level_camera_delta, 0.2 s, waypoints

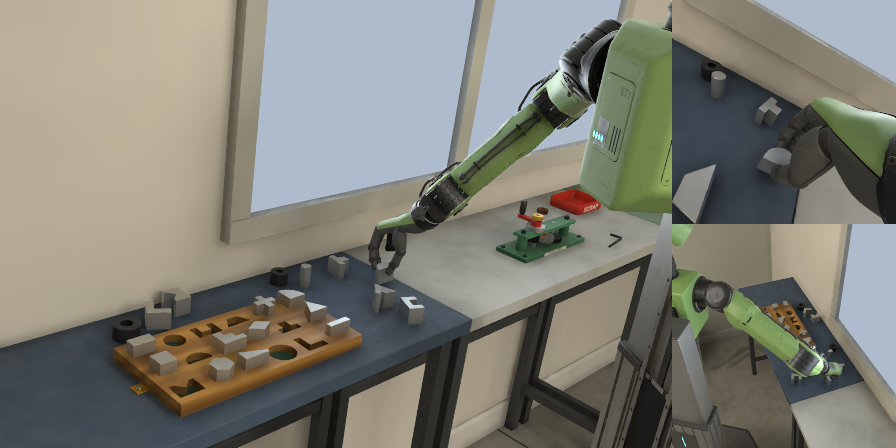R 188 742 1656, -11 99 -11, -69 0 72, 17, tips 15 30 124, 24 62 125, 6 62 125, -10 41 58. Camera 786, 4 37 93, 99 -12 0

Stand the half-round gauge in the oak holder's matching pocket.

R500473500501500496485t503527489i498486495m499488495r500500499
